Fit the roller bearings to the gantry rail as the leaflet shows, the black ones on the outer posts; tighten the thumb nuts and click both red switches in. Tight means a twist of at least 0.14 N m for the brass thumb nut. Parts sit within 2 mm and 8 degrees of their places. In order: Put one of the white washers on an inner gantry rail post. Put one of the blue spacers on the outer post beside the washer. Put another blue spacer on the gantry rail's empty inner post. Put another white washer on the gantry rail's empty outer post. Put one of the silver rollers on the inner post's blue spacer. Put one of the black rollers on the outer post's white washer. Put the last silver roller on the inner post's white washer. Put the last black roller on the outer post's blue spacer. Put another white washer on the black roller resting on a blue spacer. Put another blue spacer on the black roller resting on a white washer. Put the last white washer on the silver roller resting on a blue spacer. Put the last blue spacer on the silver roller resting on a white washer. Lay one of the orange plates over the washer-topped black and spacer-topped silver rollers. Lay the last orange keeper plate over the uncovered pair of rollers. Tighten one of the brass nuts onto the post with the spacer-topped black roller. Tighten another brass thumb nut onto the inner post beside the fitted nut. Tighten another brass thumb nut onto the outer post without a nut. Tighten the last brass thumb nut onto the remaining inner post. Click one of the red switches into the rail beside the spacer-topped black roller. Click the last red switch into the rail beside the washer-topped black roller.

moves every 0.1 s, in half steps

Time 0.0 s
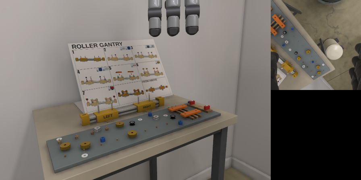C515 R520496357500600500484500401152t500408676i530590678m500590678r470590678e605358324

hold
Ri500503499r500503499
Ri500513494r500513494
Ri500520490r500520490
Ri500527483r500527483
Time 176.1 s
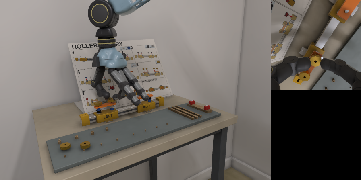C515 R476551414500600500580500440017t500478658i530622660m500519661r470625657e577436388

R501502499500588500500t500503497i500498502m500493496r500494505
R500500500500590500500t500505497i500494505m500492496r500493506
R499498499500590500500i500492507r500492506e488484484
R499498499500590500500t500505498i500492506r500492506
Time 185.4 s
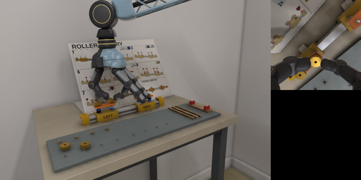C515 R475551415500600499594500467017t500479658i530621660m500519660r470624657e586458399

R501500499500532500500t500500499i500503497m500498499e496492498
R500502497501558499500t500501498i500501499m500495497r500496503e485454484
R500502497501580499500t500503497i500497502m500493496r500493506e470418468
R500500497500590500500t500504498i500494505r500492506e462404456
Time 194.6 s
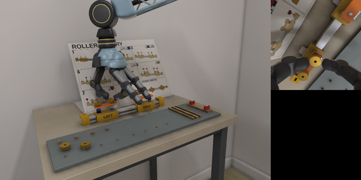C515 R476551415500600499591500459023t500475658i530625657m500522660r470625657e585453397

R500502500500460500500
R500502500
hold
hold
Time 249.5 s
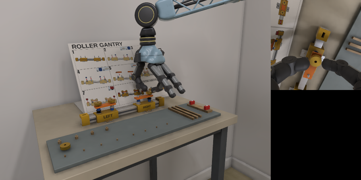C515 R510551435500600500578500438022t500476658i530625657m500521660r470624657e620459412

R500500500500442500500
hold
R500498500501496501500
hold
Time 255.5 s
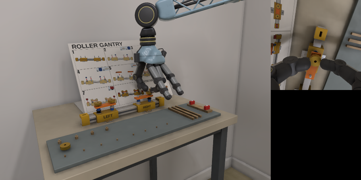C515 R510551435500600500560500420017t500478658i530623658m500518660r470619662e620459412

R500500500501584499500t500504498i500492506m500493497r500497503
R499500499500584500500i500492506r500497503e496490498
R499500499500582500500t500505498i500492506m500492497r500495504e497496500
R499500499499582499500i500492505r500494504
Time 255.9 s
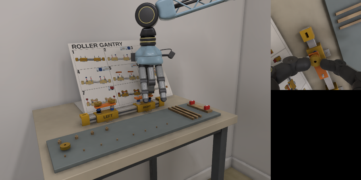C515 R510551434499600500502500400017t500478658i530613666m500518660r470614666e620457412

R499500499499584499500i500492505r500495503e492488497
R499500499500584500500i500492505r500497502
R499500499500584500500i500492505r500494504e497486497
R499500499501584499500i500493504r500493504e494488497
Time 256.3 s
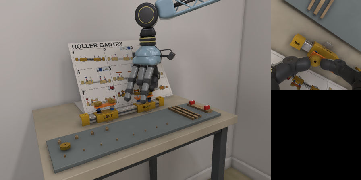C515 R510551434500600500444500417016t500478658i530603673m500518660r470608670e619453411

R499500499499584499500r500496502
R499502499500584500500i500497501r500498501e494488497
R499502499500584500500i500498501r500497502
R499502499500582500500i500497501r500496502e494488497
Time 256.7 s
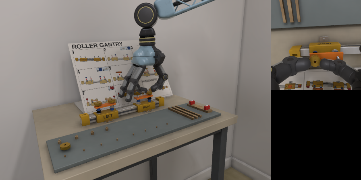C515 R510551435500600500406500466016t500478658i530598675m500518660r470603673e617450410

R499502499500572500500
R499502499500542500500
R499502499500514500500i500499500r500498501
hold
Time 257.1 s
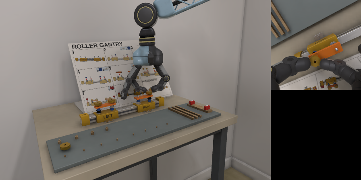C515 R510551435500600500400500500016t500478658i530595676m500518660r470599675e616448410

hold
R499500499500492500500t500504498m500495498
R500500497500482500500t500501500m500499500r500501500e503510503
R500502497500456500500t500499500m500501500
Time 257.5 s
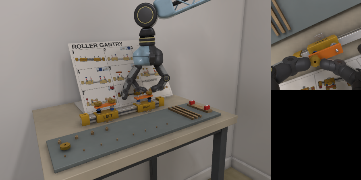C515 R510551435500600500400500494017t500478658i530595676m500518660r470598675e617449410

R500502497500430500500e507518504
R500500500500416500500t500498500m500502500
R501500501499414501500e507516504
R501498501499416501500t500498500i500502499m500503500r500501499
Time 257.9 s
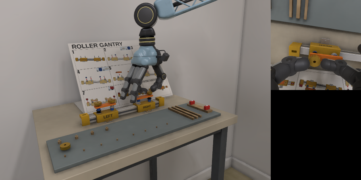C515 R510551434500600499424499436020t500476658i530595676m500520661r470599675e618452411

R503500500500418500500t500499500i500514493r500511493e506514503
R500500500501418501500t500500499i500517491r500517489e507520504
R500500500501418501500t500501500i500516490r500519487
R501498501500418500500i500516489r500513490e504510502
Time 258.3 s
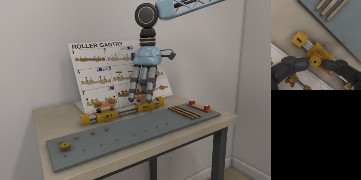C515 R510551435500600500474500403022t500476658i530613666m500521661r470617663e619455412

R500500500500418500500i500513490r500509492
R500502500500418500500e503518503
R501500501500418500500i500503497r500504497
R503500500500418500500i500505496e504510502
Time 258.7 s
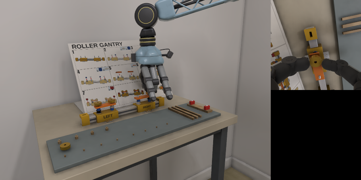C515 R510551435500600500527500404022t500476658i530620661m500521661r470624657e620458412

R500498500501418501500
R500500500500418503500i500503497e503512503
R499500501499418501500
R501502501500418500500e501512501
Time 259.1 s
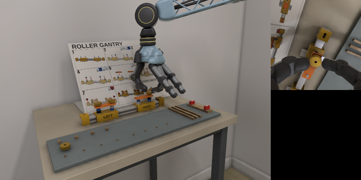C515 R510551435500600499582500442022t500476658i530624657m500521661r470625657e620460412

R500500500500438500500
R501500499500472500500
hold
hold
Rm500499500
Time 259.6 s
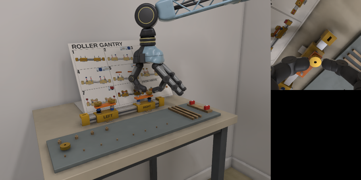C515 R510551435500600500592500460022t500476658i530625657m500521661r470625657e620461412

R500500500500502500500t500504500m500496500
R500500500500506500500t500505500m500494500
R500498500500514500500t500505500m500494500
R500498500500526500500t500500499m500498499e503500500
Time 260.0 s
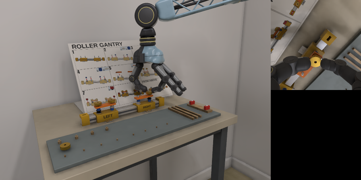C515 R510551435500600499590500456017t500478659i530625657m500519661r470625657e620460412

R499500499500550500500t500502498i500497502m500495497r500498501
R500502497501572499500t500502497i500493506m500494496r500495504e501494499
R499500499501582499500t500504498i500492506m500493497r500494505
R499500499500584500500i500492506m500492496r500492506e497496500
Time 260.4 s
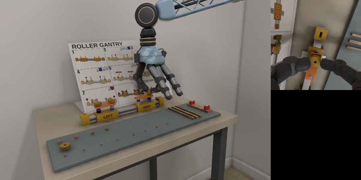C515 R511551435500600500566500425017t500478658i530620661m500518660r470621660e620459412

R499500499500584500500t500505498i500492506r500492506
R499500499500584500500i500492505m500491496r500492506e496490498
R497500497500584500500i500492505r500492505
R497500497499584499500i500492505r500492505e494490497
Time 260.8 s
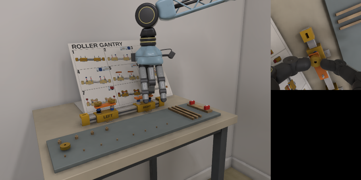C515 R510551435500600500502500400017t500478658i530609668m500518661r470610668e620456412

R496500498499582499500i500492504r500492505
R496500498500582500500i500492504r500492505e496494498
R497500500500584500500i500493504r500492504
R497500500500584500500e494488497
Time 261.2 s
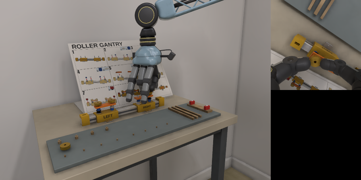C515 R510551434500600500444500417017t500478658i530599674m500518661r470600674e619454411

R497500500500584500500i500495503r500496502
R497500500500584500500r500497501e494488497
R497502500499584499500
R499502501499584499500e492492497
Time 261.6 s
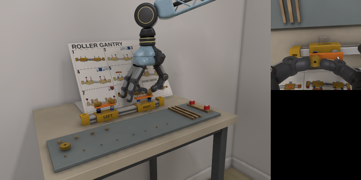C515 R510551434500600500406500466017t500478658i530595676m500518661r470595676e617451410

R499500501500572500500
R500500500500542500500
hold
hold
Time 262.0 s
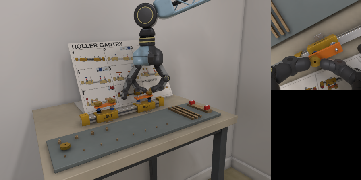C515 R510551434500600500400500499017t500478658i530595676m500518661r470595676e616449410

R499500499500494500500m500493496
R499500499500484500500t500502499m500497498
R499500499501456501500t500499500m500501500e507514504
R500500500501428501500
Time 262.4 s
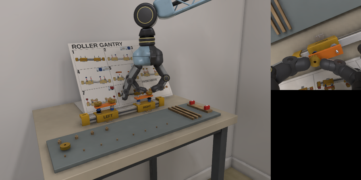C515 R510551434500600500401500484017t500477659i530595676m500517660r470595676e617450410

R501502501500416500500t500499500e507518504
R501500499500414500500t500498500i500509496m500504500r500508496
R501500499500414500500i500517491r500519490e508514503
R503500500500416500500t500499500i500517490r500520489
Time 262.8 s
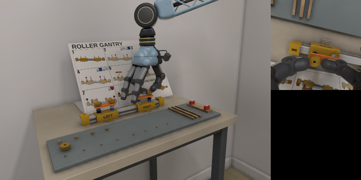C515 R510551434500600500429500429022t500475658i530603672m500521660r470604672e618453411

R501500501500416500500i500514490r500516490e506516503
R501498501500418500500t500501500i500513490r500510492
R501500501500418500500i500511492e506516503
R500500500499418501500i500507494r500505496
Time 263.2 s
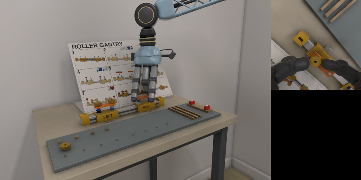C515 R510551435500600500483500401022t500476658i530621660m500522660r470619662e619456412

R500502500499418501500e506516503
R500500500501418501500i500502498r500505496
R500500500501418501500r500503497e504510502
R500498500500418500500
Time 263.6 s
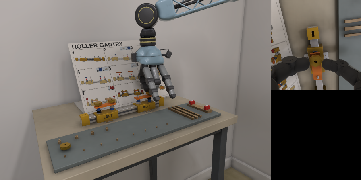C515 R510551435500600500543500410022t500476658i530624657m500522660r470623659e620458412

R501500501500418500500r500502498e501512501
R500500500500418500500r500504496
R501502499500418500500e504514502
R500500500501442501500
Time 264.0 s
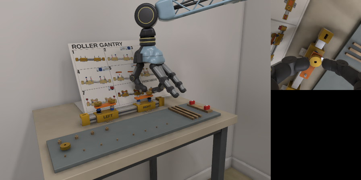C515 R510551435500600500587499450022t500476658i530625657m500522660r470622659e620461412

R500500500500474500500
R500498500500496500500
hold
Rt500501500m500499500r500503497
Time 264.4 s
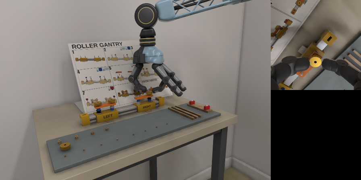C515 R510552435500600500592500460022t500476658i530625657m500522660r470622659e621461412

Rt500504500m500495500
R500498500500504500500t500505500
R500498500500512500500t500505500m500495500r500503497
R500500500500522500500t500500499m500498499
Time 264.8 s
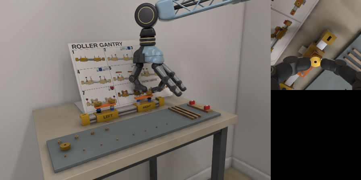C515 R510551435500600500591500458017t500478659i530625657m500519661r470621660e620461412

R500502500500542500500t500502497i500497503m500495497r500502498e500498500
R499502499500566500500i500494505r500499501e500500500
R500500497500580500500t500504498i500493506m500494497r500497502
R499500499500584500500i500492506m500493497r500496503e501490499
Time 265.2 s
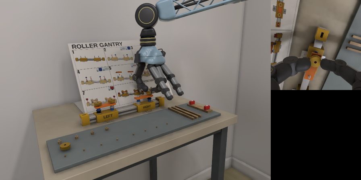C515 R511551435500600500564500423017t500478658i530620661m500518660r470619662e621459412

R499500499500584500500i500492506m500492497r500495504
R499500499499584499500t500505497i500492506m500491496r500492506e493494498
R497500497500584497500i500492505r500492506
R497500497501584499500i500492505r500495503e494488497
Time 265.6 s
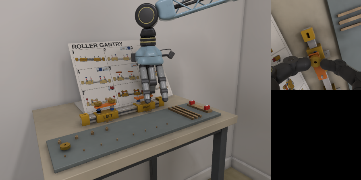C515 R510551435500600500507500400017t500478658i530610668m500518660r470611668e620457412

R497500497500584500500i500492505r500497502
R497500500500584500500i500492505r500499501e496494498
R497500500500582500500i500492504
R497500500500582500500e494486497
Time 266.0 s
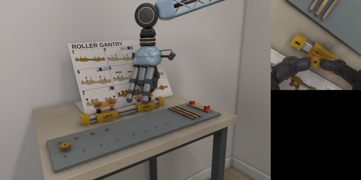C515 R510551434500600500448500415017t500478658i530600674m500518660r470607671e619454411

R497500500500584500500e494488497
R497500500500584500500i500497501
R497500500500584500500e492488497
R499500501499584499500
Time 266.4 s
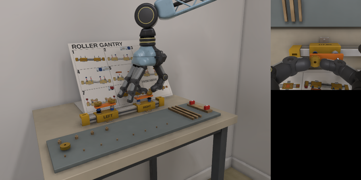C515 R510552434500600500411500454017t500478658i530596676m500518660r470608670e618451411

R499500501500580500500e492488497
R499500501500552500500
R500500500500520500500
hold
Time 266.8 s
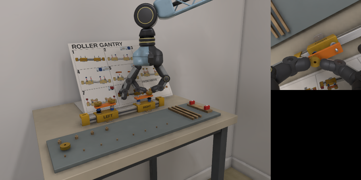C515 R510552434500600500400500499017t500478658i530595676m500518660r470608670e617449410

hold
R500500500500494500500t500505498m500494497
R500498500500484500500t500502499m500498499
R500498500500456500500t500499500m500501500e506512503
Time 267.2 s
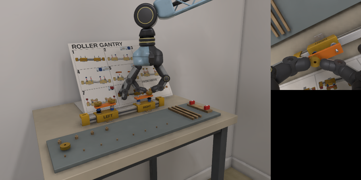C515 R510551434500600500400500494017t500478658i530595676m500518660r470608670e617449410

R500498500500428500500
R501500499500416500500t500499500m500502500e507518504
R500498497500416500500t500498500
R501500499500418500500i500514493m500503500r500508494
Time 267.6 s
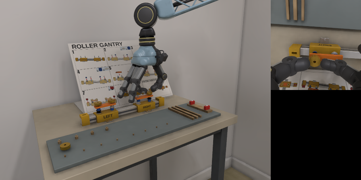C515 R510551434500600500419500442019t500476658i530595676m500519660r470608670e618453411

R501500501499418501500t500499500i500519490r500509494e506512503
R501502501499418501500i500519488r500512491e510520505
R501500501501418501500i500515489r500508493
R500500500501418501500i500511492e506514503
